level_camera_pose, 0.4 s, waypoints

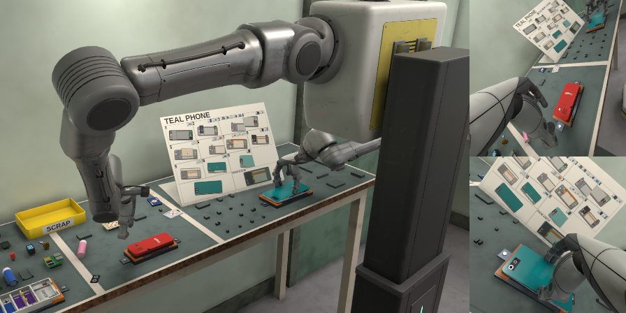R 189 659 1384, -2 100 1, -63 -2 78, 56, tips 13 16 134, 25 86 136, 7 89 135, -11 44 66. L -258 601 988, 0 100 -1, 3 -1 -100, 20, tips 15 -25 122, 17 -76 124, 7 -47 80, -11 -43 71. Base. Camera 697, 1 37 93, 100 -2 0
R547665596498600501437498578056t500500500i500500500m500500500r500500500 L435650497500600499503499400020t500500500i500500500m500500500r500500500 B500500500

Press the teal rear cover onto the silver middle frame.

R547661596498600502437498578041t500509499i499496500m500496499r500501496 Lr500500501
